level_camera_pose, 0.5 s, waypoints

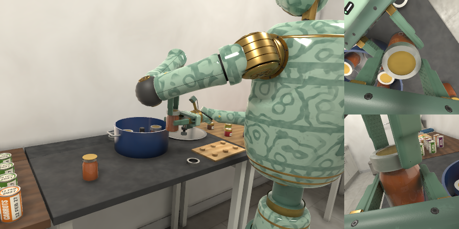R 13 287 1013, -80 1 -60, -60 1 80, 56. L 18 242 1017, 1 100 0, -34 0 -94, 58. Base. Camera 479, 1 25 97, 100 -6 0
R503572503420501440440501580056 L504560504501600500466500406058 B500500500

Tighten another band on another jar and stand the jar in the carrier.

R504571503420501440440500580046 L504560504500600500402500480048
